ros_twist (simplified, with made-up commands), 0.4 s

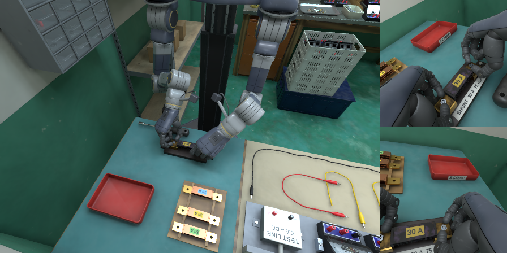R 461 -61 37, 20 31 -93, 85 -53 0, 5, tips 17 33 106, 18 61 108, 7 43 72, -10 40 64, -21 39 58. L 460 36 40, -20 -32 -93, -85 53 0, 4, tips 18 -33 106, 18 -61 108, 7 -43 72, -9 -40 65, -22 -40 58. Base. Camera 847 106 633, -62 -17 -77, -25 97 0

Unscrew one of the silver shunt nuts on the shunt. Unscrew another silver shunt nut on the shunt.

right_twist: {linear: {x: -0.001, y: -0.001, z: 0.001}, angular: {x: 0.00, y: 0.00, z: 0.02}}
right_gripper: {position: 0.000}
right_thumb: {thumb_x: -0.001, thumb_y: 0.013, thumb_z: 0.002}
right_index: {index_x: 0.001, index_y: -0.011, index_z: 0.000}
right_middle: {middle_x: -0.003, middle_y: 0.000, middle_z: 0.005}
right_ring: {ring_x: 0.000, ring_y: 0.000, ring_z: 0.005}
right_little: {little_x: 0.000, little_y: 0.001, little_z: 0.006}
left_twist: {linear: {x: 0.000, y: 0.000, z: 0.000}, angular: {x: 0.00, y: 0.00, z: 0.02}}
left_gripper: {position: 0.001}
left_thumb: {thumb_x: 0.000, thumb_y: -0.011, thumb_z: 0.002}
left_index: {index_x: 0.002, index_y: 0.016, index_z: -0.001}
left_middle: {middle_x: -0.002, middle_y: 0.000, middle_z: 0.005}
left_ring: {ring_x: 0.000, ring_y: 0.000, ring_z: 0.000}
left_little: {little_x: 0.002, little_y: 0.003, little_z: 0.002}
cmd_vel: {linear: {x: 0.000, y: 0.000}, angular: {z: 0.000}}
